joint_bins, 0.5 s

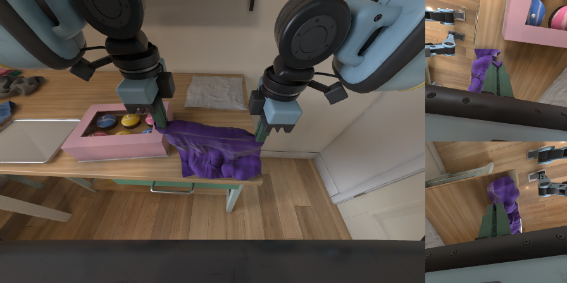R joints 138 35 -92 115 107 -91 -8, 427 -117 139, 0 1 -100, -100 3 0, 4. L joints 142 33 -92 110 111 -93 -15, 443 118 167, 0 0 -100, 100 -2 0, 2. Torso joints 368. Base. Head 0 52. Camera 203 0 403, 62 0 -79, 0 -100 0

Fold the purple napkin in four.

116 124 122 111 114 133 118 15 113 123 122 109 113 134 109 0 128 128 128 128 128 128
